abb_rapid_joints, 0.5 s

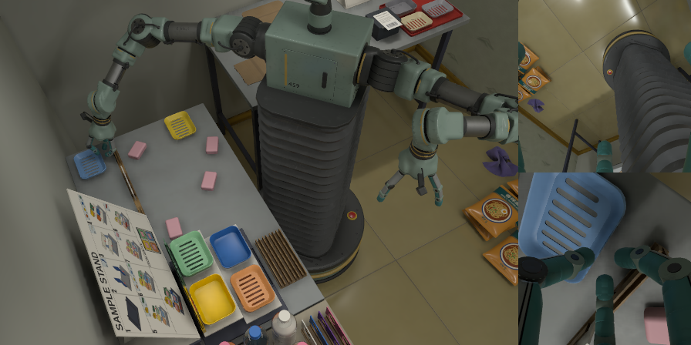R joints 4 85 -38 75 95 -48 -135, 341 -709 37, 22 -18 -96, -74 61 -29, 22, tips 0 -19 147, 16 10 146, -17 10 147. L joints 113 73 -86 124 -121 137 -41, 344 358 378, 0 1 -100, 72 -70 -1, 142, tips 0 82 147, 71 -41 147, -71 -41 147. Torso joints 454. Base. Camera 1107 302 1419, -52 -25 -82, -38 92 -4
T_ROB_R: MoveAbsJ [4.3,84.5,-37.8,74.8,95.4,-48.1,-134.7], vmax, fine, tool0;
T_ROB_R: g_MoveTo 22.2;
T_ROB_R: Set_thumb [0.0,-19.2,146.6];
T_ROB_R: Set_index [16.2,9.6,146.4];
T_ROB_R: Set_middle [-16.7,9.8,146.6];
T_ROB_L: MoveAbsJ [112.5,72.7,-85.8,124.0,-121.3,137.0,-41.2], vmax, fine, tool0;
T_ROB_L: g_MoveTo 142.1;
T_ROB_L: Set_thumb [0.0,82.0,146.6];
T_ROB_L: Set_index [71.1,-41.0,146.5];
T_ROB_L: Set_middle [-71.1,-41.0,146.5];
Set_torso [454.0];
Set_base [0.0,0.0,0.0];

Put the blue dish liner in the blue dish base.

T_ROB_R: MoveAbsJ [4.3,84.5,-37.9,75.2,94.8,-48.2,-133.9], vmax, fine, tool0;
T_ROB_R: Set_thumb [0.0,-19.3,146.6];
T_ROB_R: Set_index [16.2,9.7,146.3];
T_ROB_R: Set_middle [-16.8,9.8,146.5];
Set_base [0.1,0.1,0.0];
